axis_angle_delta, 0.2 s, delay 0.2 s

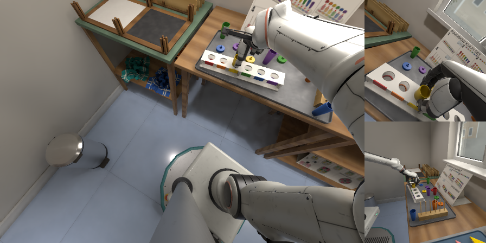R 535 299 79, 7 3 -100, 95 29 7, 33, tips 22 40 176, 34 96 178, 9 93 178, -14 61 79, -32 59 72. Base. Camera -16 193 550, 28 23 -93, 63 -78 0

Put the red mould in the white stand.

position: 1.4 -0.7 4.7; rotation: -0.13 0.08 0.99 2.5; gripper: 5.5; thumb: 0.0 -1.2 0.0; index: 0.0 1.0 -0.1; middle: 0.0 1.2 0.0; ring: 0.0 -0.3 0.9; little: 0.1 -0.2 0.7
base: 0.0 0.0 0.0
